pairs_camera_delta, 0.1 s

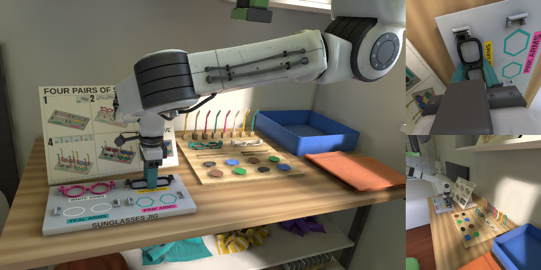R -161 139 891, -9 92 37, 35 38 -86, 43. Base. Camera 508, 9 -92 -37

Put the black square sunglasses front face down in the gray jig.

position x=+0 y=+0 z=+0 grip=+11 | base forward=+0 left=+0 turn_left=+0.0
